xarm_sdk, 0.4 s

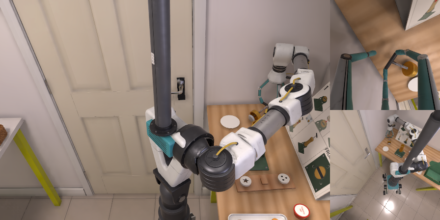R 685 59 55, 0 0 -100, -100 6 0, 68, tips 0 -37 199, 36 23 200, -36 22 200. Base. Camera -338 -556 985, 40 65 -65, 81 -58 -7
arm.set_servo_cartesian([685.2, 59.2, 55.1, -179.8, -0.2, -93.2])
arm.set_gripper_position(333)
arm.move_thumb(0.0, -36.9, 199.4)
arm.move_index(36.0, 22.6, 200.2)
arm.move_middle(-36.1, 22.4, 200.5)
base.move(0.0, 0.0, 0.0)

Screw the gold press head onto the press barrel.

arm.set_servo_cartesian([657.4, 60.7, 123.2, -179.8, 0.0, -93.2])
arm.set_gripper_position(253)
arm.move_thumb(0.0, -37.1, 199.5)
arm.move_index(18.5, 15.5, 197.2)
arm.move_middle(-19.8, 17.3, 197.3)
base.move(0.1, -0.1, 0.0)
